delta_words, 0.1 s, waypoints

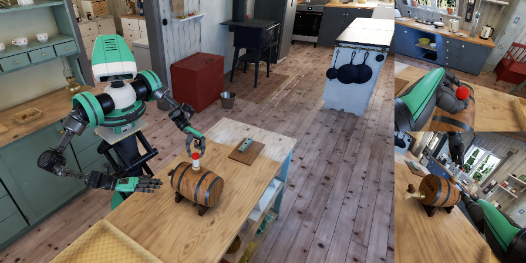R -272 857 803, 48 88 4, 88 -48 6, 28, tips 55 104 74, 27 141 100, 5 153 102, -18 145 97, -40 123 85. L -33 726 908, -7 71 -70, -100 -1 9, 20, tips 16 -22 124, 15 -69 125, 7 -45 65, -10 -43 57, -21 -41 52. Base. Camera 1809, -2 55 83, 100 4 0

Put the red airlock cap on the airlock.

R right 0 tipaway 0 close 1t500500500i500502497m500500500r500499501l501500500 L right 0 tipaway 0 close 16t501492499i501508498m500500500r500500500l500500500 B500500500
